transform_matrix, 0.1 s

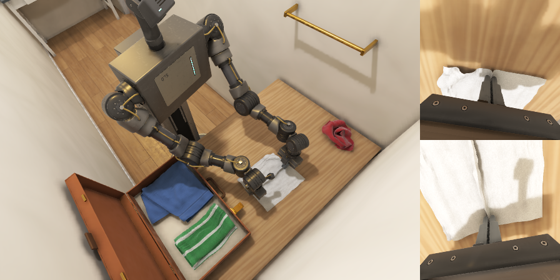R 583 -75 794, 1 6 -100, 98 -20 0, 2. L 620 131 795, -3 -17 -99, 98 -20 0, 2. Base. Camera 749 -359 1927, -41 28 -87, 74 66 -14
right matrix: 0.197 0.980 0.013 0.583 0.979 -0.197 0.055 -0.075 0.057 0.002 -0.998 0.794; gripper: 0.002
left matrix: 0.193 0.981 -0.032 0.620 0.966 -0.196 -0.169 0.131 -0.172 0.002 -0.985 0.795; gripper: 0.002
base: 0.000 0.000 0.000

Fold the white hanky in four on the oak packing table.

right matrix: 0.195 0.980 0.041 0.584 0.978 -0.198 0.065 -0.076 0.072 0.027 -0.997 0.799; gripper: 0.001
left matrix: 0.189 0.982 -0.005 0.621 0.967 -0.187 -0.173 0.130 -0.171 0.028 -0.985 0.800; gripper: 0.001
